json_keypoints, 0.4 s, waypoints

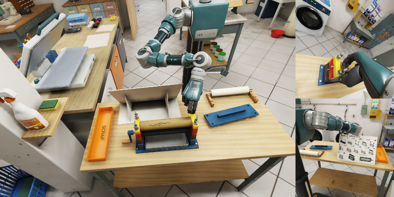R 598 -129 1057, 5 -3 -100, 90 -43 5, 35, tips 15 22 125, 24 71 125, 6 71 125, -9 41 66, -21 39 60. Base. Camera 1090 -277 1630, -70 -10 -71, -4 99 -10
{"arm": {"points": [592.1, -126.1, 1176.8, 573.3, -117.6, 1055.5, 622.5, -140.8, 1058.5], "thumb": [15.0, 21.9, 124.6], "index": [23.6, 71.4, 125.4], "middle": [6.4, 71.4, 125.3], "ring": [-9.4, 40.6, 66.1], "little": [-20.8, 38.8, 59.6]}, "base": [0.0, 0.0, 0.000]}

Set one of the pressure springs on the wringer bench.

{"arm": {"points": [591.9, -126.1, 1158.8, 578.1, -120.1, 1037.8, 617.7, -138.3, 1040.2], "thumb": [15.0, 27.9, 124.6], "index": [23.6, 66.0, 125.4], "middle": [6.4, 66.1, 125.4], "ring": [-9.5, 39.7, 66.2], "little": [-21.4, 38.7, 60.1]}, "base": [0.2, 0.2, 0.001]}
